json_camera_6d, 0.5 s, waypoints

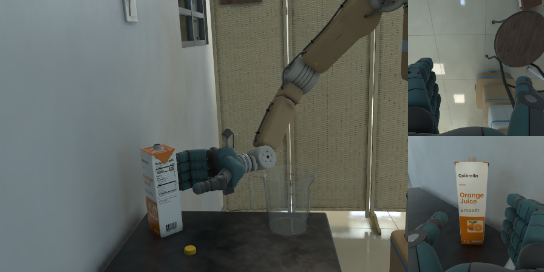R -47 120 1045, -83 19 -53, -56 -16 81, 117, tips 0 -73 180, 43 70 184, 14 70 184, -14 70 184, -43 70 184. L 898 108 467, 8 97 24, -98 3 20, 156, tips 0 97 180, 43 -93 183, 14 -93 183, -14 -93 183, -43 -93 183. Camera 476, -7 -97 -24
{"right": {"position": [-0.047, 0.120, 1.045], "rotation": [-0.076, -0.969, -0.237, -0.559, -0.155, 0.815], "gripper": 0.117, "thumb": [0.000, -0.073, 0.180], "index": [0.043, 0.070, 0.184], "middle": [0.014, 0.070, 0.184], "ring": [-0.014, 0.070, 0.184], "little": [-0.043, 0.070, 0.184]}, "left": {"position": [0.898, 0.108, 0.467], "rotation": [-0.184, 0.251, -0.950, -0.980, 0.030, 0.198], "gripper": 0.156, "thumb": [0.000, 0.097, 0.180], "index": [0.043, -0.093, 0.183], "middle": [0.014, -0.093, 0.183], "ring": [-0.014, -0.093, 0.183], "little": [-0.043, -0.093, 0.183]}}

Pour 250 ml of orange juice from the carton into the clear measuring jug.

{"right": {"position": [-0.100, 0.134, 1.010], "rotation": [-0.079, -0.968, -0.240, -0.556, -0.157, 0.816], "gripper": 0.100, "thumb": [0.000, -0.064, 0.180], "index": [0.043, 0.061, 0.184], "middle": [0.014, 0.061, 0.184], "ring": [-0.014, 0.061, 0.184], "little": [-0.043, 0.061, 0.184]}, "left": {"position": [0.897, 0.109, 0.467], "rotation": [-0.185, 0.250, -0.951, -0.980, 0.029, 0.198], "gripper": 0.156, "thumb": [0.000, 0.097, 0.180], "index": [0.043, -0.093, 0.183], "middle": [0.014, -0.093, 0.183], "ring": [-0.014, -0.093, 0.183], "little": [-0.043, -0.093, 0.183]}}
